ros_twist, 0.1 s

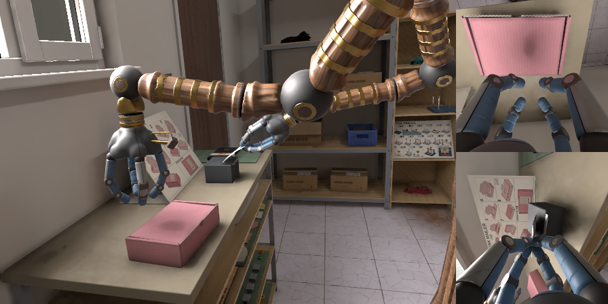R 586 -479 137, 88 12 -46, -42 66 -62, 3, tips 0 -10 178, 11 1 178, 0 12 178, -12 0 178. L 744 45 140, 5 0 -100, -65 76 -3, 47, tips 0 34 179, 33 0 179, 0 -33 179, -33 0 179. Base. Camera 266 786 454, 29 -92 -25, -96 -28 -8

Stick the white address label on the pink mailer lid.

right_twist: {linear: {x: 0.000, y: 0.000, z: 0.000}, angular: {x: 0.00, y: 0.00, z: 0.00}}
right_gripper: {position: 0.000}
right_thumb: {thumb_x: 0.000, thumb_y: 0.000, thumb_z: 0.000}
right_index: {index_x: 0.000, index_y: 0.000, index_z: 0.000}
right_middle: {middle_x: 0.000, middle_y: 0.000, middle_z: 0.000}
right_ring: {ring_x: 0.000, ring_y: 0.000, ring_z: 0.000}
left_twist: {linear: {x: 0.000, y: 0.000, z: 0.000}, angular: {x: 0.00, y: 0.00, z: 0.00}}
left_gripper: {position: 0.048}
left_thumb: {thumb_x: 0.000, thumb_y: 0.000, thumb_z: 0.000}
left_index: {index_x: 0.000, index_y: 0.000, index_z: 0.000}
left_middle: {middle_x: 0.000, middle_y: 0.000, middle_z: 0.000}
left_ring: {ring_x: 0.000, ring_y: 0.000, ring_z: 0.000}
cmd_vel: {linear: {x: 0.000, y: 0.000}, angular: {z: 0.00}}
